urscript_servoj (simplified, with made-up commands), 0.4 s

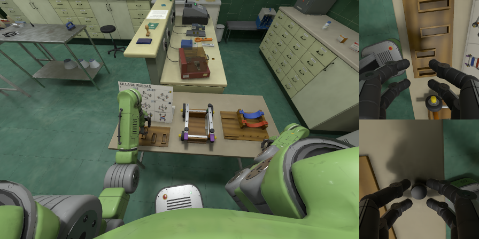R joints 63 7 59 14 151 96 -74, 299 -630 18, 0 0 -100, -95 31 0, 24, tips 18 -20 147, 18 20 147, -18 20 147, -18 -20 147. L joints -7 -15 70 63 108 162 -85, 480 145 188, 0 0 -100, 94 -34 0, 29, tips 19 22 147, 18 -23 147, -18 -22 146, -18 23 147. Torso joints 802. Base. Head -8 56. Camera 103 -12 808, 55 -8 -83, -14 -99 0
right: servoj([1.1029, 0.1260, 1.0300, 0.2424, 2.6314, 1.6791, -1.2953])
right: rq_move(207)
right: set_thumb([0.018, -0.020, 0.147])
right: set_index([0.018, 0.020, 0.147])
right: set_middle([-0.018, 0.020, 0.147])
right: set_ring([-0.018, -0.020, 0.147])
left: servoj([-0.1263, -0.2655, 1.2164, 1.1046, 1.8830, 2.8254, -1.4760])
left: rq_move(197)
left: set_thumb([0.019, 0.022, 0.147])
left: set_index([0.018, -0.023, 0.147])
left: set_middle([-0.018, -0.022, 0.146])
left: set_ring([-0.018, 0.023, 0.147])
set_torso([0.802])
set_base([0.000, 0.000, 0.0000])
set_head([-0.1396, 0.9791])

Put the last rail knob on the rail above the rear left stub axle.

right: servoj([1.1023, 0.1382, 0.9970, 0.2451, 2.6427, 1.6515, -1.2822])
right: rq_move(205)
right: set_thumb([0.018, -0.021, 0.147])
left: set_index([0.018, -0.023, 0.146])
set_base([0.000, 0.000, 0.0003])
set_head([-0.1382, 0.9790])
